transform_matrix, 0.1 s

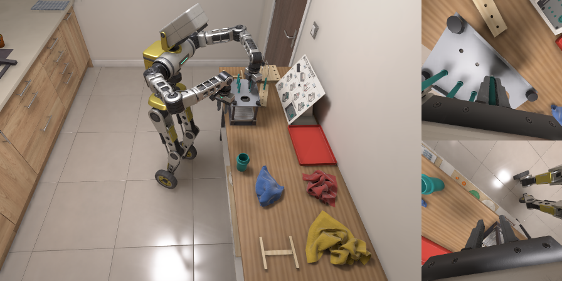R 430 -142 228, 0 0 -100, -99 13 0, 33. L 497 140 210, 0 0 -100, 84 -54 0, 11. Base. Camera 825 -1172 1238, -27 60 -76, 90 44 3
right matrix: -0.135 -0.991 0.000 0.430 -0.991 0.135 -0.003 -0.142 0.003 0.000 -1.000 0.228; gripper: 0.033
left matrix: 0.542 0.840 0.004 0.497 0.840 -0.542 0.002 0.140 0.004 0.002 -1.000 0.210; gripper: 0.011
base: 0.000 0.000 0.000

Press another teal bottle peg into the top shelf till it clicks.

right matrix: -0.135 -0.991 0.000 0.430 -0.991 0.135 -0.003 -0.142 0.003 -0.001 -1.000 0.228
left matrix: 0.543 0.840 0.006 0.497 0.840 -0.543 0.002 0.140 0.005 0.004 -1.000 0.205; gripper: 0.000
